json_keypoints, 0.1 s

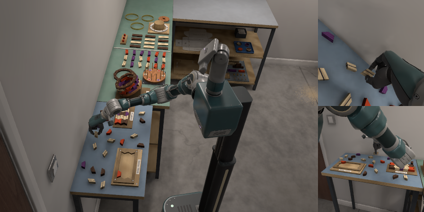R 606 -266 68, 4 -1 -100, 100 -9 4, 6, tips 16 32 124, 16 61 125, 7 43 70, -10 40 62, -21 39 56. Base. Camera 570 1023 1433, -18 -72 -67, -98 20 5
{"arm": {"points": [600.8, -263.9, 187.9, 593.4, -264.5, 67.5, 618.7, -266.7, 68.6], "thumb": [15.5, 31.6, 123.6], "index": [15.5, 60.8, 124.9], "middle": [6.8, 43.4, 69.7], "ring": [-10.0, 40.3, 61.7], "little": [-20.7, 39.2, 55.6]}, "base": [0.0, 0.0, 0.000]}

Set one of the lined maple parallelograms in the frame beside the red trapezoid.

{"arm": {"points": [579.2, -217.1, 193.2, 575.4, -218.0, 72.9, 595.2, -220.2, 73.9], "thumb": [16.8, 41.4, 120.6], "index": [17.3, 51.6, 121.6], "middle": [6.8, 43.4, 66.7], "ring": [-10.0, 40.3, 58.7], "little": [-20.7, 39.1, 53.6]}, "base": [-0.1, 0.1, 0.000]}
